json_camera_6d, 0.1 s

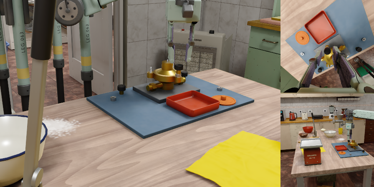R 107 -105 938, -2 93 36, -100 0 -5, 32. Camera 371, 2 -93 -36
{"arm": {"position": [0.107, -0.105, 0.938], "rotation": [0.041, 0.363, -0.931, -0.999, -0.004, -0.046], "gripper": 0.032}}

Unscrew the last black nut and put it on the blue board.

{"arm": {"position": [0.106, -0.097, 0.941], "rotation": [0.040, 0.363, -0.931, -0.999, -0.004, -0.044], "gripper": 0.032}}
